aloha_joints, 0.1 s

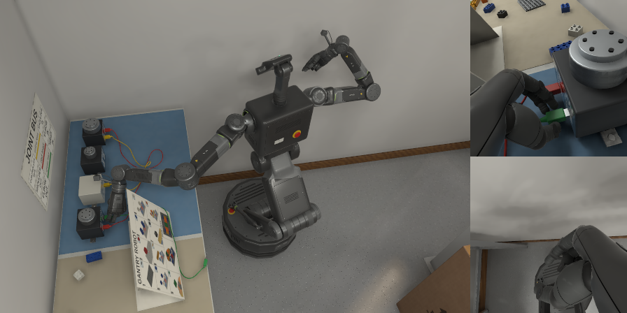R joints 137 106 -76 134 -47 100 -80, 197 -284 316, -6 84 -54, 72 -34 -61, 18, tips 15 24 124, 15 70 126, 6 43 74, -10 40 66, -21 39 60. L joints 110 117 -110 66 -141 83 -48, -9 885 39, 8 43 -90, 98 -22 -2, 17, tips 14 -30 124, 24 -63 126, 6 -63 124, -10 -43 56, -22 -42 51. Torso joints 278. Base. Camera -1028 829 1652, 52 -31 -79, -47 -88 3
[1.926, 2.047, -1.926, 1.147, -2.459, 1.456, -0.834, 0.18, 0.014, -0.030, 0.124, 0.024, -0.063, 0.126, 0.006, -0.063, 0.124, -0.010, -0.043, 0.056, -0.022, -0.042, 0.051, 2.393, 1.852, -1.333, 2.332, -0.824, 1.742, -1.390, 0.19, 0.015, 0.024, 0.124, 0.015, 0.070, 0.126, 0.006, 0.043, 0.074, -0.010, 0.040, 0.066, -0.021, 0.039, 0.060, 0.278, 0.000, 0.000, 0.000]

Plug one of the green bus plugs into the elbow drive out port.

[1.987, 2.069, -1.922, 1.171, -2.473, 1.516, -0.707, 0.19, 0.014, -0.031, 0.124, 0.024, -0.064, 0.126, 0.006, -0.063, 0.124, -0.010, -0.040, 0.061, -0.021, -0.040, 0.055, 2.393, 1.852, -1.333, 2.332, -0.824, 1.742, -1.390, 0.18, 0.015, 0.024, 0.124, 0.015, 0.070, 0.126, 0.006, 0.043, 0.075, -0.010, 0.040, 0.066, -0.021, 0.039, 0.060, 0.278, 0.000, 0.000, 0.000]
